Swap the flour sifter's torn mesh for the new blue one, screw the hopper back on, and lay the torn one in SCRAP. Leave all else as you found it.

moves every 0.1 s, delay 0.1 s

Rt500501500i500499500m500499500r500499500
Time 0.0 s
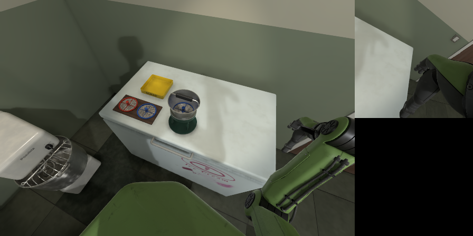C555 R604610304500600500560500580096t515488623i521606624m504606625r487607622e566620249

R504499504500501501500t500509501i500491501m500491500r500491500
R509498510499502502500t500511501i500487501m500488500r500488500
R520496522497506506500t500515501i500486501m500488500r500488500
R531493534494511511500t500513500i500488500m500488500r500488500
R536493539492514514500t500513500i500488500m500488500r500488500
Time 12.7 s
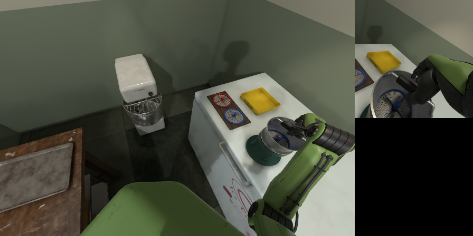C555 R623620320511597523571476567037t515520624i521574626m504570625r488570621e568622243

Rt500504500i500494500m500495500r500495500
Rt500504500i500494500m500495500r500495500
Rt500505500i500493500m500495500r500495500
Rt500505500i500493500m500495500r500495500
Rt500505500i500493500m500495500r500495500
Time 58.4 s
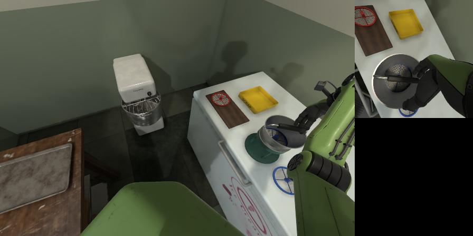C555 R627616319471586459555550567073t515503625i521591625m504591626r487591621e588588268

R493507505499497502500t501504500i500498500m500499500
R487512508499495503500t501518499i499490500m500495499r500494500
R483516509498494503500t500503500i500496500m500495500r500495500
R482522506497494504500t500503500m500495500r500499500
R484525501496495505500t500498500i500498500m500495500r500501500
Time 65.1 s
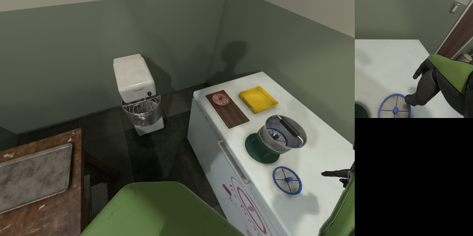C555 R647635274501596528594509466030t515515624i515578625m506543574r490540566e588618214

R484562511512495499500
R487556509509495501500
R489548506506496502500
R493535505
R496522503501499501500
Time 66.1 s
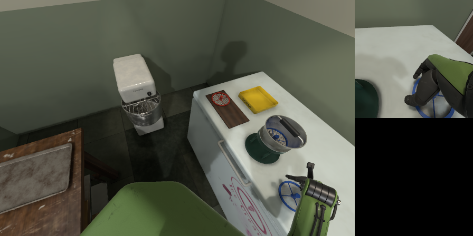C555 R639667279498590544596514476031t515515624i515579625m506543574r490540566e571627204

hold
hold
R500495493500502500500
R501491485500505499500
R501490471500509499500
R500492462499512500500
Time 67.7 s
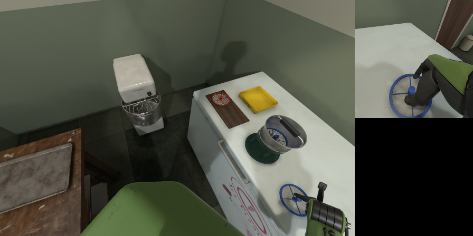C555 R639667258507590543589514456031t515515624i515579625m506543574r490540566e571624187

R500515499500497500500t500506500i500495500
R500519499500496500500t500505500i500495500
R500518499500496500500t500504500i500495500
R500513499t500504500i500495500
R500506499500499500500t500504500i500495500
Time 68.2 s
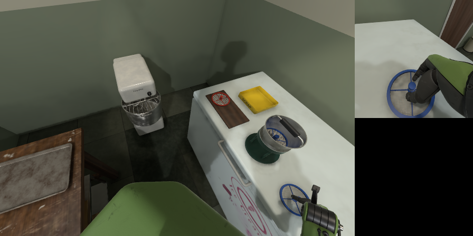C555 R639675258505590544591514461019t515523624i515571626m506543574r490540566e569625187

Rt500504500i500495500
Rt500505500i500494500
Rt500505500i500494500
Rt500505500i500494500
Rt500505500i501494500
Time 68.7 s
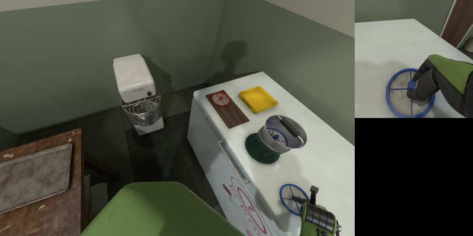C555 R639676258505590544591514461009t515529625i515563626m506543574r490540566e569625187

Rt500501499i500498499
Rt500505498i501494498m500500499r500500499
Rt500508497i501491497m500500497r500500497
hold
Rt501508498m500500497r500500497
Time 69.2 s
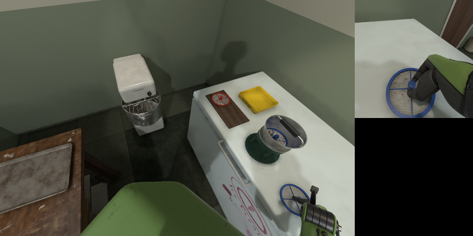C555 R639676258505590544591514461006t515531624i516560625m506543573r490540564e569625187

Rt501508498m500500497r500500497
Rt501509498m500500497
Ri501492497m500500497r500500497
Rm500500497r500501497
R499498501i501491497m500500497
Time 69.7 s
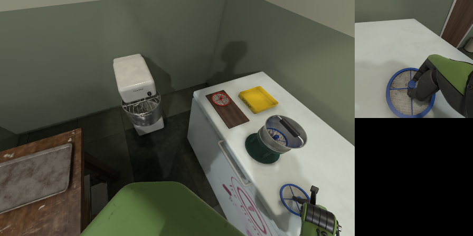C555 R639676258505590544591514461006t515531624i516560625m507544569r490540560e569625187

R499495501500501500500m500500497r500501497
R500490500500502500500t501510497m500500497
R500487500500503500500m500500497r500501498
R500487500500503500500m500501498
R499489500i502490497m500501498r500501499
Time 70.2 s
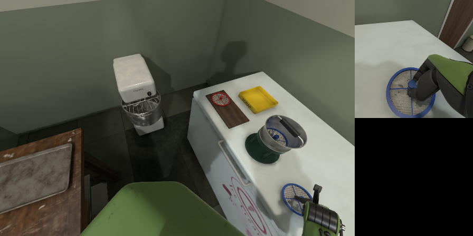C555 R639672258506590544590514459006t515531624i516560625m507544564r490542556e570624186

R499494500500501500500
hold
R500500500t501510497
hold
R501499500
R503494500500503500500
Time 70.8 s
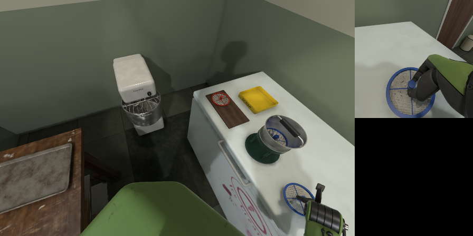C555 R639670258507590544589514457006t515531624i516560625m507545563r490543556e571624186

R508487498500506500500
R516474497500513500500
R523461495500519500500
R529451494500523500500
R532447492499525500500
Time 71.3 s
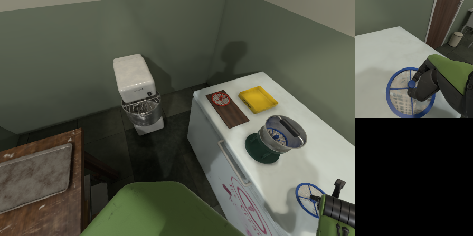C555 R647658256516590541578514440006t515531624i516560625m507545563r490543556e577622189

R535445491499525500500
R536445490500524500500
R539449490500521500500
R544453488500517500500
R550462486500512500500
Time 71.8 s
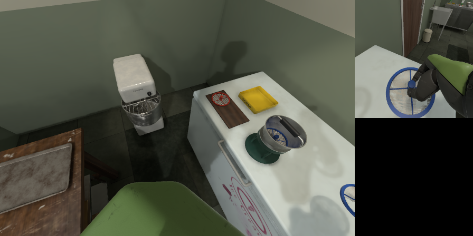C555 R666631252531590532548514413006t515531624i516560625m507545563r490543556e595612203

R554470484500508499500
R555480484
R550488484500500500500t502510498
R538495487500498500500
R524498491500498499500
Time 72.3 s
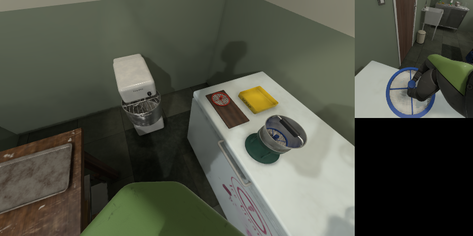C555 R692619244533590529539515409006t516531624i516560625m507545563r490543556e608597212

R511500496
R503500499500499499500
R499500500
hold
B500500501
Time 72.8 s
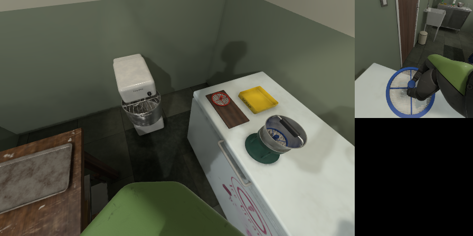C555 R697619242533590529541514410006t516531624i516560625m507545563r490543556e610594213

B500500507
B500500518
B500500533
R499500503 B500500546
B500500557
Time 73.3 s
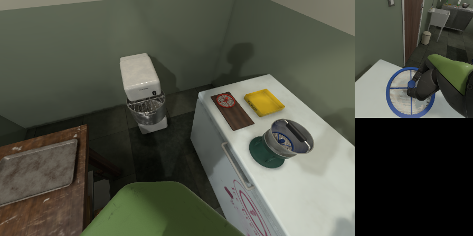C555 R697619243533590529541514410006t516531624i516560625m507545563r490543556e610594211

B500500566
R499499501 B500500573
B500500578
R499499501 B499500580
R499499501500499500500 B500500582
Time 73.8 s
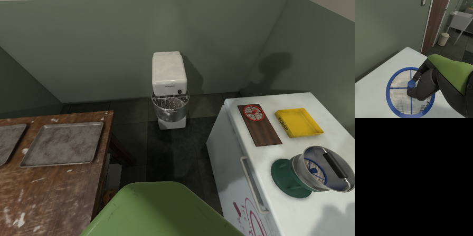C555 R697619243533590529541514410006t516531624i516560625m507545563r490543556e610594209

B500500578
R500500501 B499500572
B498500563
B498500554
R499498497 B499500544
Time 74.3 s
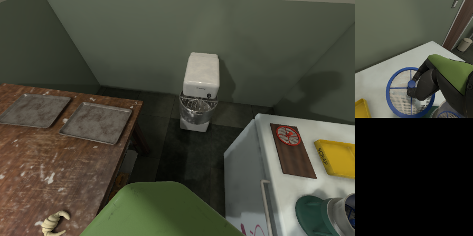C555 R697619243533590529542514410006t516531624i516560625m507545563r490543556e610594210

B499500531
R501500500 B499501517
R501500498500501500500 B503501505
B513501500
B528500498
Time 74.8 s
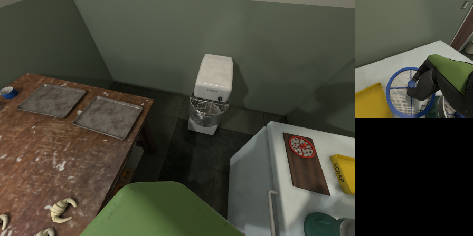C555 R697619242533590529541514410006t516531624i516560625m507545563r490543556e610594212

B542500493
B553499490
B561499492
B564499492
B561499494
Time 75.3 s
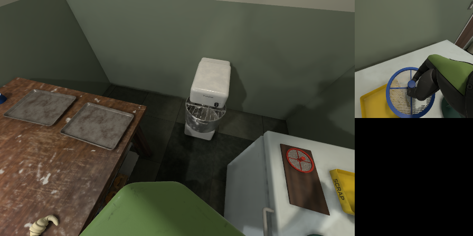C555 R697619242533590529541514410006t516531624i516560625m507545563r490543556e608594210

R499499500 B555498494
B545498495
B532498497
B517499500
hold
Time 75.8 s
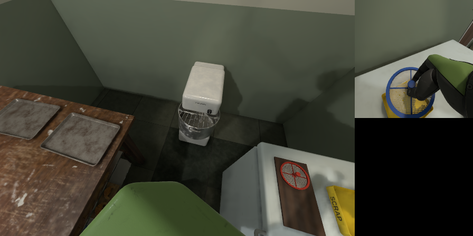C555 R696620242533590529541514410006t516531624i516560625m507545563r490543556e609594211

hold
hold
hold
hold
hold
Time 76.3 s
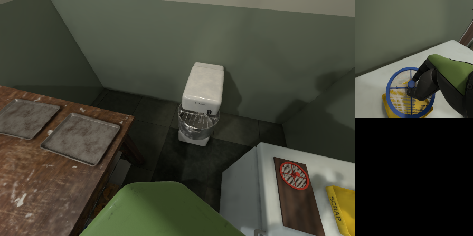C555 R697619242533590529541514410006t516531624i516560625m507545563r490543556e611594212

hold
hold
hold
hold
R500506501 B500500500
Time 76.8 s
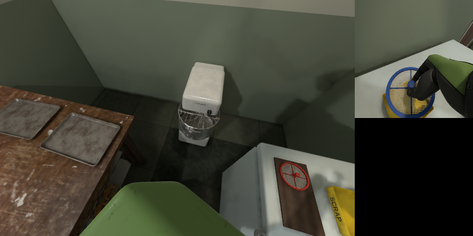C555 R697619242533590529541514410006t516531624i516560625m507545563r490543556e611594213

R500514500500499500500
R500528500500498500500
R500541501500497500500
R500553502500495500500
R500559501500493500500
